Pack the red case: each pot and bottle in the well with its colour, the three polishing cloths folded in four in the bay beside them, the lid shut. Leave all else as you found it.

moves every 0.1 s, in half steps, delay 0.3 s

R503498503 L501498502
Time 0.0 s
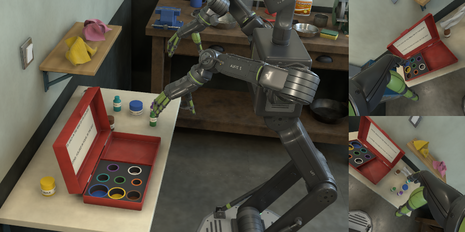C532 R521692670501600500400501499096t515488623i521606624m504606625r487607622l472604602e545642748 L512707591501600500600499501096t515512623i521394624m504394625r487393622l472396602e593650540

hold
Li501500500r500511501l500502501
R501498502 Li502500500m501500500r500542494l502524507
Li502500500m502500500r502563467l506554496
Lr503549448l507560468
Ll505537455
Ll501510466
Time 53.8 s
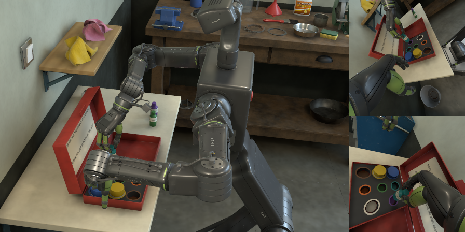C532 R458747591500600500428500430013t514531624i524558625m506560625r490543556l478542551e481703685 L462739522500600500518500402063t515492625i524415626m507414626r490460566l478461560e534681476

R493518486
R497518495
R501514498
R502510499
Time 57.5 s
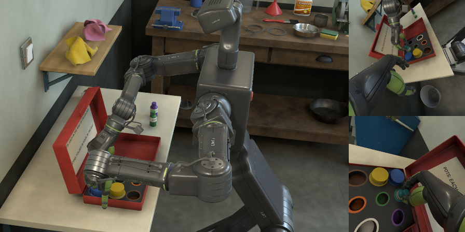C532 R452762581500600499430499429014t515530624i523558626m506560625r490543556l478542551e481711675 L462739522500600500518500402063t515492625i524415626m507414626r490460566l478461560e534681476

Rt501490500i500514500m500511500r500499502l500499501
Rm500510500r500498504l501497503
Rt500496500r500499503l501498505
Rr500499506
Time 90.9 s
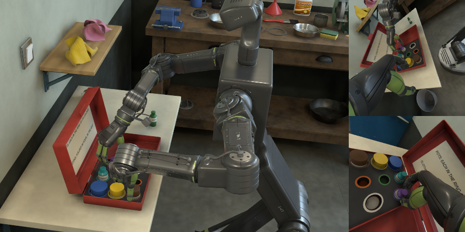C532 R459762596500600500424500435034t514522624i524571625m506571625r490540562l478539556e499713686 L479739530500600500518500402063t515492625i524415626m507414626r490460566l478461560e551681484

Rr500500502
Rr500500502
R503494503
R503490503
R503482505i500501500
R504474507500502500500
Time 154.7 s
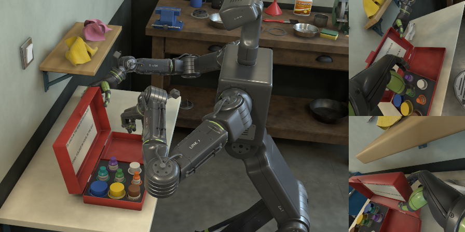C532 R437739650500546411401513507059t515510625i524584626m506584625r490540566l479539560e530730723 L481734597500600500565500424050t515486624i524421625m506421625r490460566l479461560e504705504

R513498543506500502500t500501500i500501500
R518494540511500505500t499500500i500499500
R525494538516500509500i500502500
R532496534522500510500t500505500i499499500m500498500l500500499
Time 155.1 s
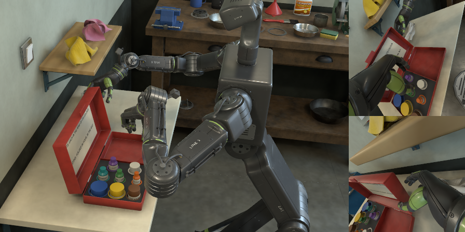C532 R439739659500546411401513507062t515509625i524585626m506585625r490540566l479539560e533730726 L481734597500600500565500424050t515486624i524421625m506421625r490460566l479461560e504705504

R537496531526500511500t501500500i500502500m500499500l501500500
R539496531527500514500t501504500i500498500m500498500l500500499
R537496531529500514500t500498500m500500499l500500501
R535496530530500512500m500501500
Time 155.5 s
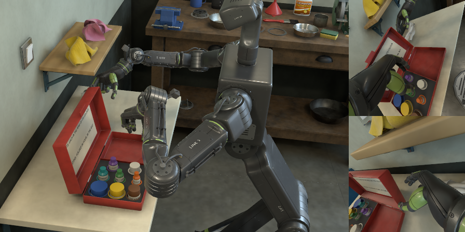C532 R443739668497556417401507508061t515510625i524586626m506585625r490540566l479539559e539726732 L481734597500600500565500424050t515486624i524421625m506421625r490460566l479461560e504705504

R532496527530502510500m500501500
R530498527528504510500
R529498524529504508500
R525500523529506506500
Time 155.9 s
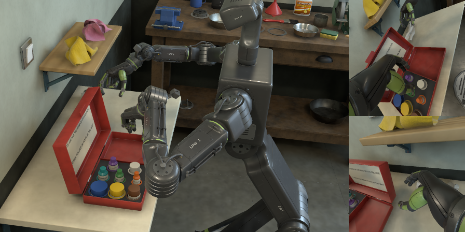C532 R451739675490572431401495509059t515511625i524585626m506584625r490540566l479539560e547721739 L481734597500600500565500424050t515486624i524421625m506421625r490460566l479461560e504705504

R521500522531506506500
R521500522531508506500
R521500522529508506500
R521502522530508504500
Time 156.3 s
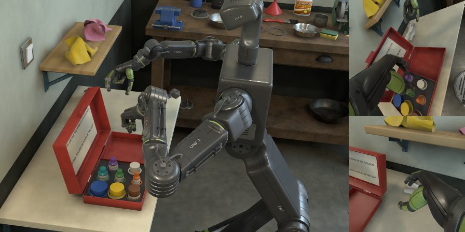C532 R455740680484583447401488510060t515510625i524584626m506585625r490540566l479539560e553717742 L481734597500600500565500424050t515486624i524421625m506421625r490460566l479461560e504705504

R521502522530508504500
R520500520526506505500
R517500515522506504500
R511500511516504502500
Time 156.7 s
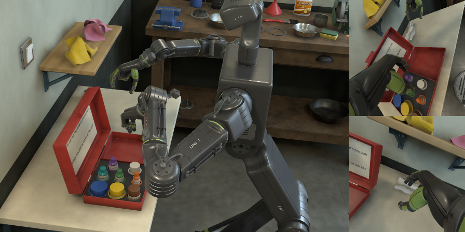C532 R460741687477593470403480512060t515510625i524584626m506585625r490540566l479539560e555715744 L481734597500600500565500424050t515486624i524421625m506421625r490460566l479461560e504705504

R509500506512502503500
hold
hold
hold
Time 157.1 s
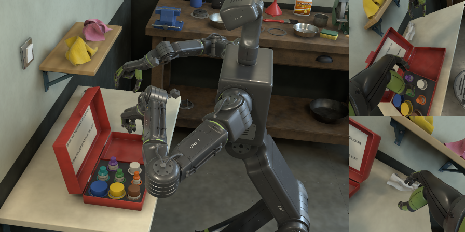C532 R463741691473595487404475513060t515510625i524584626m506585625r490540566l479539560e557714744 L481734597500600500565500424050t515486624i524421625m506421625r490460566l479461560e504705504

hold
hold
R501496498
hold
R501498498
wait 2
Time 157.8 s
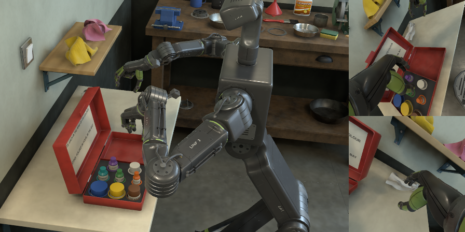C532 R463742692473596489404474513060t515510625i524584626m506585625r490540566l479539560e557714744 L481734597500600500565500424050t515486624i524421625m506421625r490460566l479461560e504705504

B500499500
B499494501
B497485502
B494474504
B492464505
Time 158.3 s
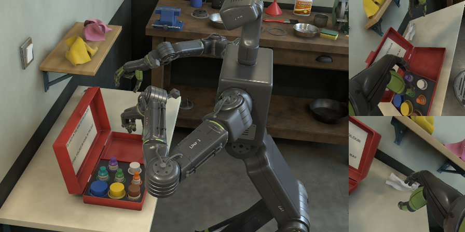C532 R463742692473596489404474513060t515510625i524584626m506585625r490540566l479539560e557714744 L481734597500600500565500424050t515486624i524421625m506421625r490460566l479461560e504705505

B491455507
B489448508
B488443508
B488440508
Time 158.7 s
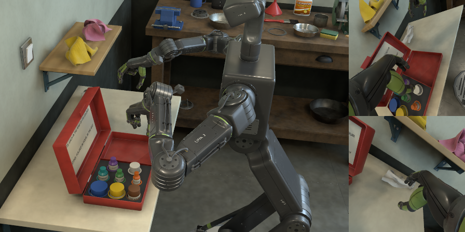C532 R467741702473596489404474511060t515510625i524584626m506585625r490540566l479539560e560714754 L486734607500600500566500425050t515486624i524421625m506421625r490460566l479461560e508705514

B488439509
B488441509
B488444509
B490449508
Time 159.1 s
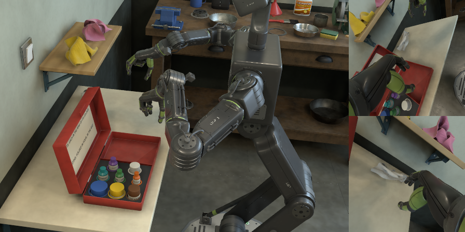C532 R474741723473596488404474509060t515510625i524584626m506585625r490540566l479539560e565714776 L495734629500600500568500426050t515486624i524421625m506421625r490460566l479461560e520705534

B491456506
B493465505
B495475504
B497486502
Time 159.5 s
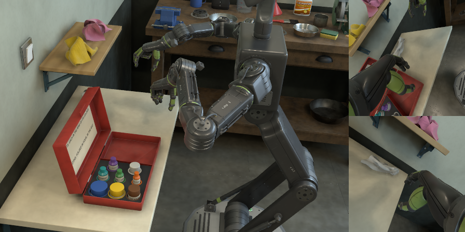C532 R480742743473595487404474507060t515510625i524584626m506585625r490540566l479539560e569714799 L504734650500600499570500428050t515486624i524421625m506421625r490460566l479461560e531705556

hold
hold
hold
hold
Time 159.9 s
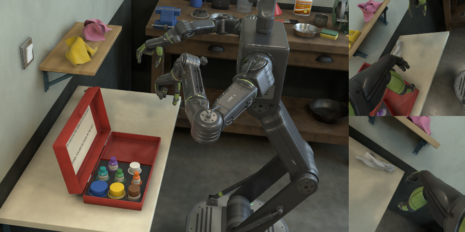C532 R482742752473596487404474506060t515510625i524584626m506585625r490540566l479539560e571715810 L507734658500600499570499429050t515486624i524421625m506421625r490460566l479461560e536705566

hold
hold
hold
hold
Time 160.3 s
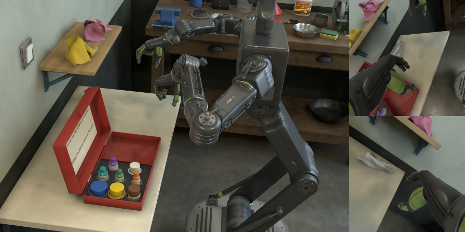C532 R481741750473596487404474506060t515510625i524584626m506585625r490540566l479539560e571714810 L506734657500600500570500429050t515486624i524421625m506421625r490460566l479461560e536705567

hold
Rt500502500i500501500m500499500 L493502502500498500500t500499500i500501500
R501498498500498500500t500506500i500498500m500497500r500500499l500500498 L481506507500494500500
R501498496502496501500t500502500i500500499m500499500r499500500l500500499 L465512513500490500500t500494499i500503500m500503499r500499499l500500499
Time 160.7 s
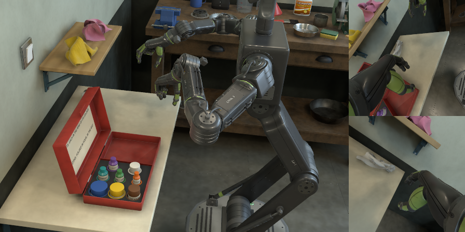C532 R482742751473596487404474506060t515510625i524584626m506585625r490540566l479539560e572714810 L507734658500600500570500429050t515486624i524421625m506421625r490460566l479461560e536705567

R500498494502496499500t500506500i500497500m500497500r500500499l500500499 L452518518500488500500t500499500i499500500m501500500r500499500l500499500
R500498492502494499500t500501500i500501500m500499500r500500501l500500501 L436524522500484500500t500495500i500503500m500503500r500500499
R500498492502492499500t500505500i500498500m500497500r500500499l501500500 L427526526502480501500t500501500i500500501m500499500r500500501l500500501
R498498491502492499500t500499500i500496500r500500501l501500501 L424526527501478502500t500495500i500503500m500503500r500500499l500500499
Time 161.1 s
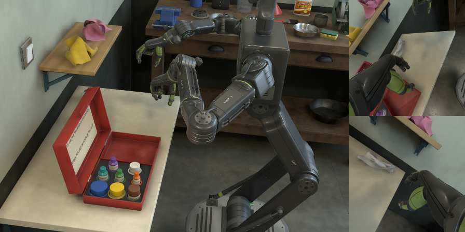C532 R482742750473596487404474504055t515513625i524583626m506583625r490540565l478539559e571714810 L502736659500600500573500432047t515484624i524423625m506422625r490460566l479461559e533707569

R499496489504490499500t500503500i500498500l501500500 L424528529499478502500t500501500i500501500m501500500r500500501l500501500
R497496487504488499500t500499500i500496500m500498500 L422528529499480502500t500496500i500503500m500502500r500500499
R498498485505488497500t500504500i500498500m500498500 L422528527499480502500t499500500i500501500m500501500r500500501
R498498485505488497500t499500500i500497500m500497500 L422526527501480502500t500501500m500502500
